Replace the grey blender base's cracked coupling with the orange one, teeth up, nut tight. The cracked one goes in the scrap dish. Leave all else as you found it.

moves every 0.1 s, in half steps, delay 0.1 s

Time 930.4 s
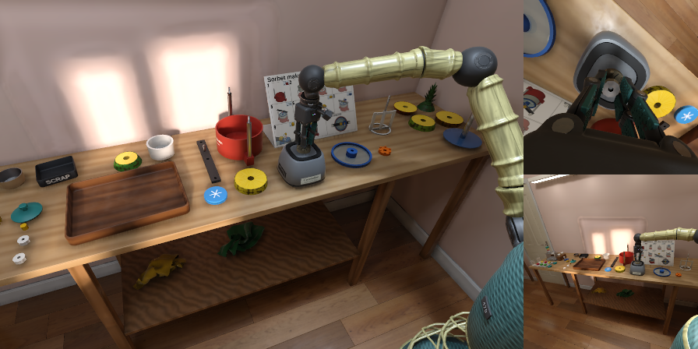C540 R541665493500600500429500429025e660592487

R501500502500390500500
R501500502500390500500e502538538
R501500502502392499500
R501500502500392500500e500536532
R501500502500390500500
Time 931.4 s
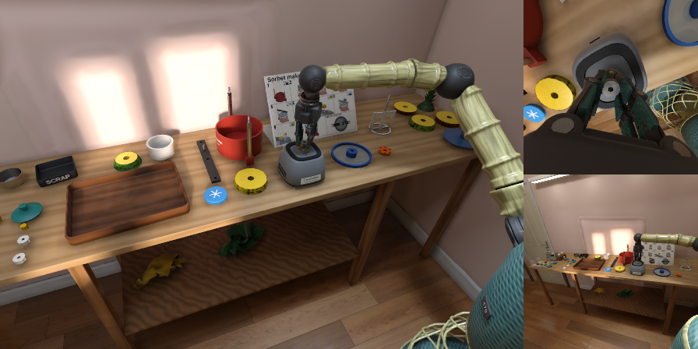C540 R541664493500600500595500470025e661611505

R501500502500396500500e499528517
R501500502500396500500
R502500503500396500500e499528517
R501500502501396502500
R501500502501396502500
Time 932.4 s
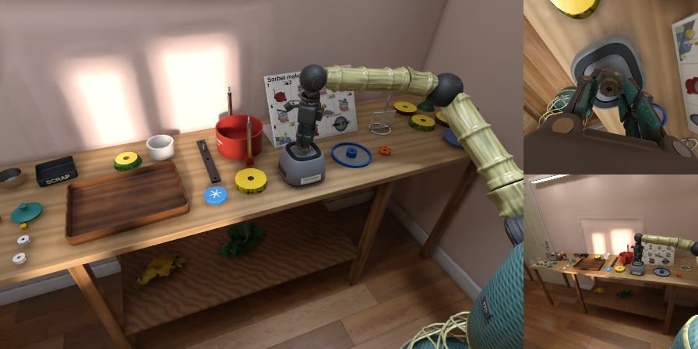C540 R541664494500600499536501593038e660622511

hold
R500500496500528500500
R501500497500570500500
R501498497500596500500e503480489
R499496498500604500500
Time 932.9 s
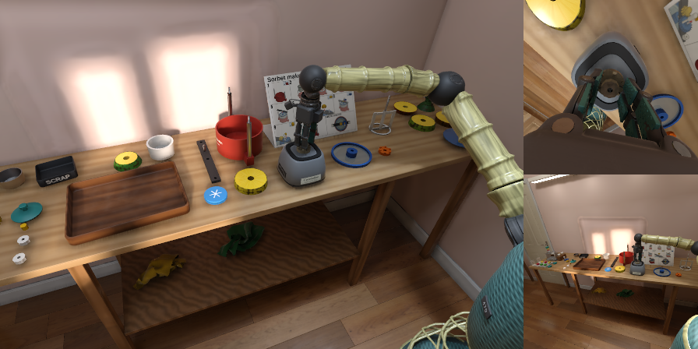C540 R541665493500600500566501575038e660620510

R500498500500606500500e505478488
R502498499500606500500
R503500501500606500500
R500498500500606500500e504474484
R500498500500606500500
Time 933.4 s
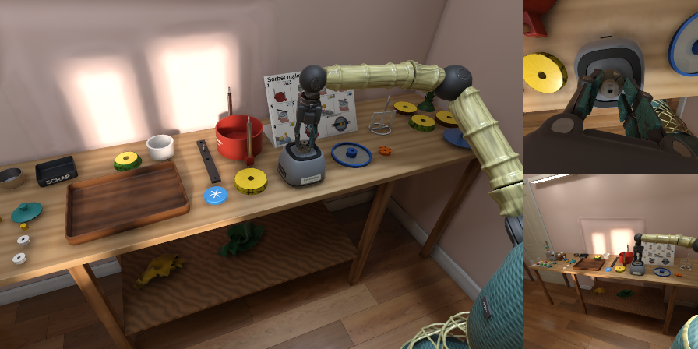C540 R541665493500600500599500486038e661613506

R500498500500606500500e500472481
R501498497500604500500
R501498497500604500500e501472478
R501498497500606500500
R500498500500608500500e500468472
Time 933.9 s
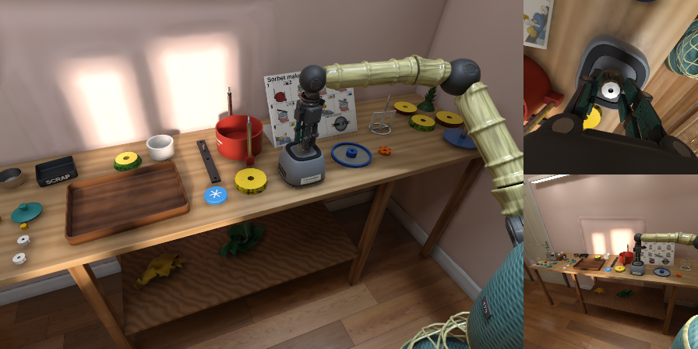C540 R541665493500600500542500409038e661606501

R500498500500610500500
R499498498500610500500e498466469
R501498497500610500500
R501498497500610500500
R501498497500610500500e494464459
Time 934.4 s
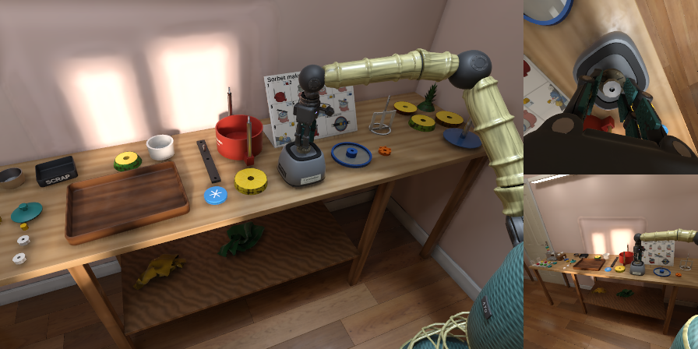C540 R541664493500600500443500418038e661596492

R499498498500610500500
R500500500500610500500e491464454
R499498498500610500500
R501498497500612500500e489464446
R499498498500612500500
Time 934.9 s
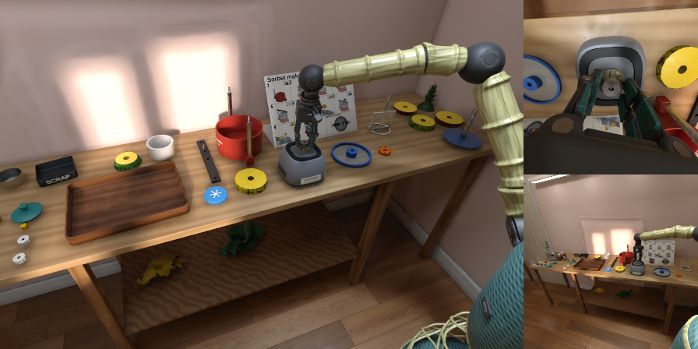C540 R541664493501600500400501508038e659586480

R500500500500602500500e486470445
R499498498500564500500
hold
hold
R499500498501498502478
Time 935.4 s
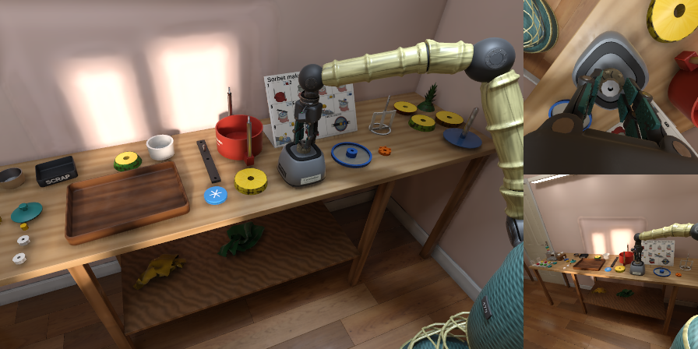C540 R541664493500600499423501564038e656580469

R501500497
R501500497500500500500
hold
R500500500500492500500
R501500502500454500500
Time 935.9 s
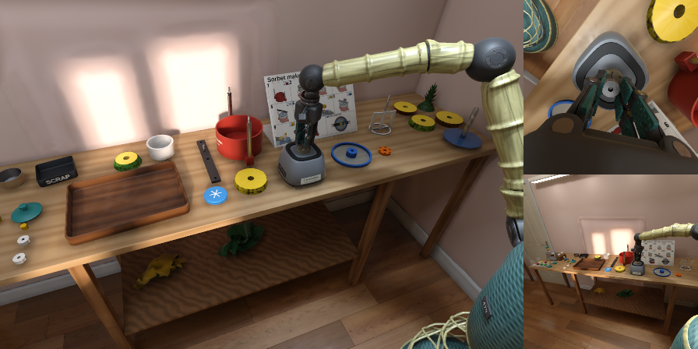C540 R541664493500600499422500563026e656580469

R501500502500412500500e514528552
R501500502500394500500
R501500502500392500500e514538559
R501500502502390499500
R501500502500388500500e509540555
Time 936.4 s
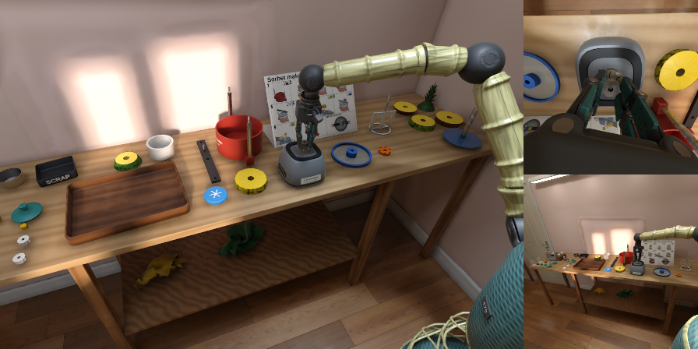C540 R541664493500600500401500484025e659587480

R501500502500388500500
R501500502500390500500e507540547
R501500502502390499500
R501500502500390500500e505540539
R501500502500390500500
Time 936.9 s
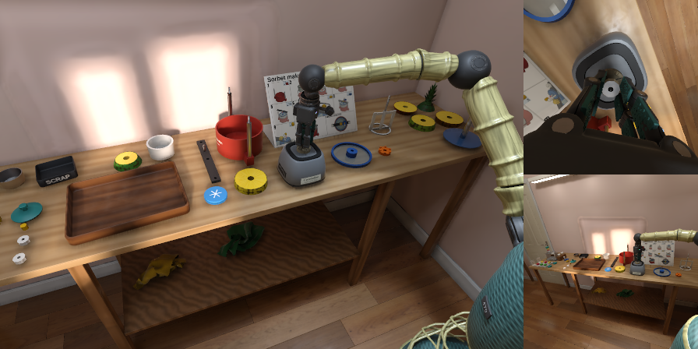C540 R541664493501600500465500406025e661597493

R501500502500390500500e501538534
R501500502501390502500
R501500502501392502500e501536530
R501500502502392499500
R501500502502394499500e500532523
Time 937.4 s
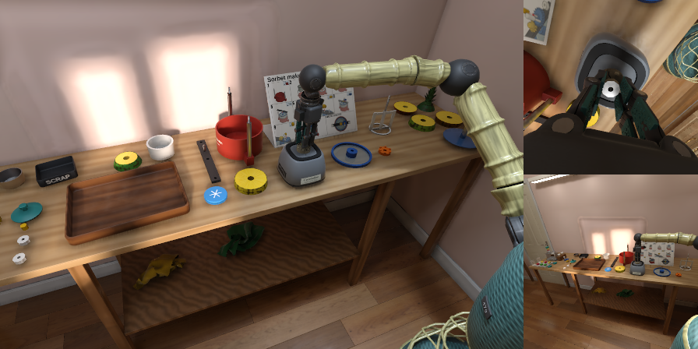C540 R541664493500600500563500422025e661607501

R501500502501396502500
R501500502501396502500
R501500502501394502500e499528517
R501500502503396501500
R501500502501396502500e499528517
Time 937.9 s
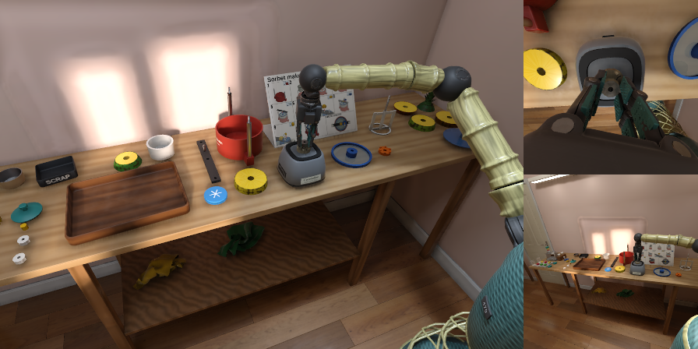C540 R541664493500600500599500510025e661614507

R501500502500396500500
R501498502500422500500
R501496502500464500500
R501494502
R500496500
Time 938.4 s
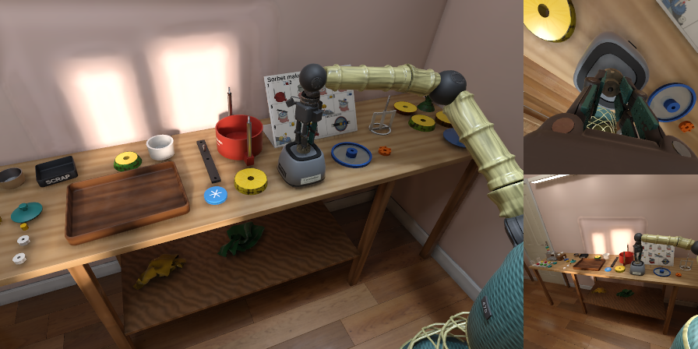C540 R541664493500600499573501568025e660619509

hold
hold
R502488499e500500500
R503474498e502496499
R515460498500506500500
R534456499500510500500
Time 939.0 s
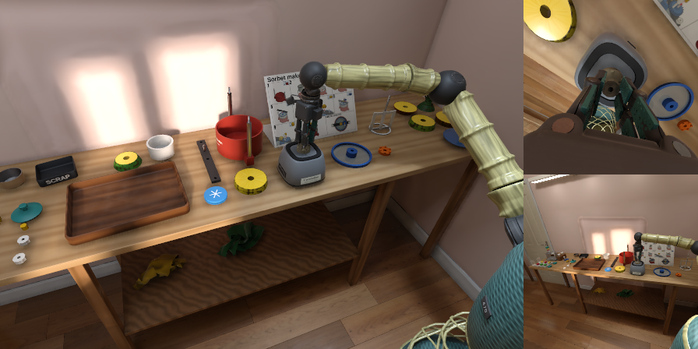C540 R541661493500600499573501568025e660619509

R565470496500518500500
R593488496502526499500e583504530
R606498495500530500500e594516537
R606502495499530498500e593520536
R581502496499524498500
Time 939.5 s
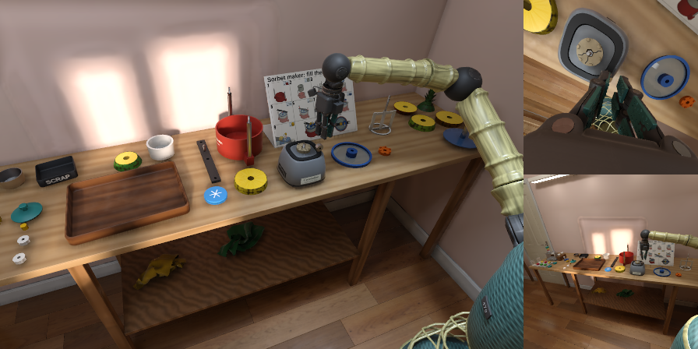C540 R560655493498600501585501553016e678618515

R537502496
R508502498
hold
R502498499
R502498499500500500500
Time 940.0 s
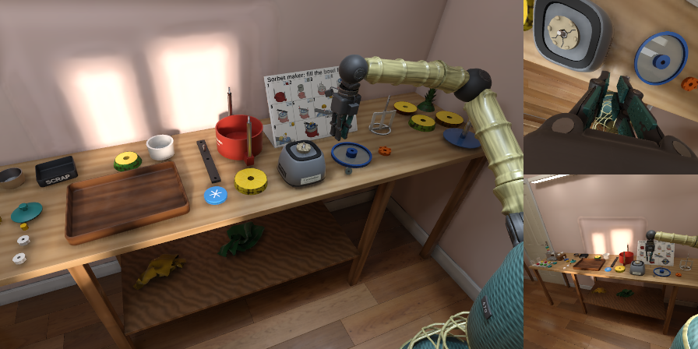C540 R571655492499600500590501544016e687620518

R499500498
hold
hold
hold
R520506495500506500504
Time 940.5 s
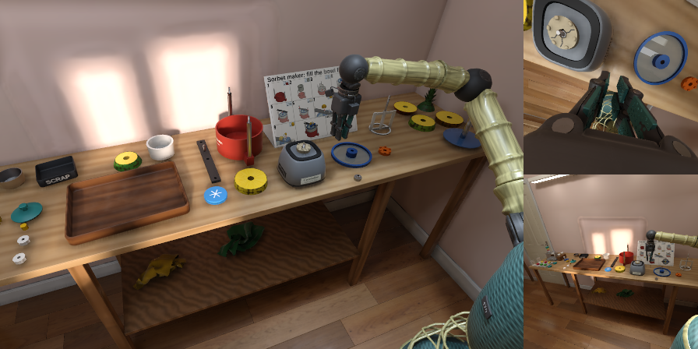C540 R571655492499600500590501544016e687620518

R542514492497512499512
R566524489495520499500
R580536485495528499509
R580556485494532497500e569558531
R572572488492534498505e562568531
